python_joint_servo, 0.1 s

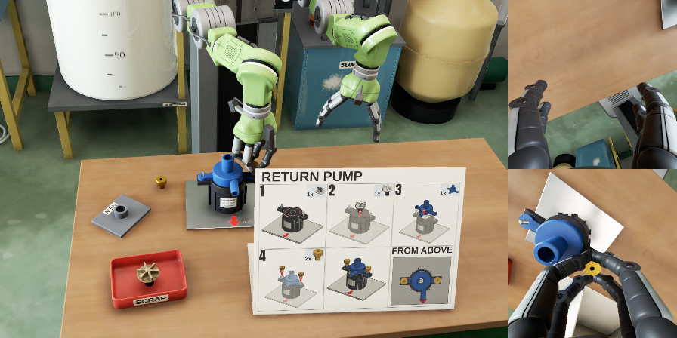R joints -2 15 76 16 51 -136 -59, 595 -183 986, 0 0 -100, -36 93 0, 0, tips 19 -4 145, 18 2 145, -18 4 145, -18 -3 145. L joints -9 -9 86 38 66 -147 127, 521 102 986, 2 -11 -99, -57 -82 8, 126, tips 18 74 147, 18 -74 147, -18 -74 147, -18 74 147. Torso joints 724. Base. Camera 1516 -556 1833, -70 29 -65, 33 94 5
right.servo_j([-0.027, 0.255, 1.328, 0.280, 0.890, -2.369, -1.025])
right.gripper.move(0.000)
right.move_thumb(0.019, -0.004, 0.145)
right.move_index(0.018, 0.002, 0.145)
right.move_middle(-0.018, 0.004, 0.145)
right.move_ring(-0.018, -0.003, 0.145)
left.servo_j([-0.155, -0.155, 1.498, 0.663, 1.159, -2.574, 2.214])
left.gripper.move(0.126)
left.move_thumb(0.018, 0.074, 0.147)
left.move_index(0.018, -0.074, 0.147)
left.move_middle(-0.018, -0.074, 0.147)
left.move_ring(-0.018, 0.074, 0.147)
torso.move(0.724)
base.move(0.000, 0.000, 0.000)

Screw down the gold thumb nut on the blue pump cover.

right.servo_j([-0.027, 0.253, 1.340, 0.268, 0.886, -2.362, -0.506])
right.move_thumb(0.018, 0.004, 0.140)
right.move_index(0.018, -0.010, 0.138)
right.move_middle(-0.018, -0.011, 0.138)
right.move_ring(-0.018, 0.010, 0.138)
left.servo_j([-0.155, -0.158, 1.497, 0.666, 1.157, -2.573, 2.213])
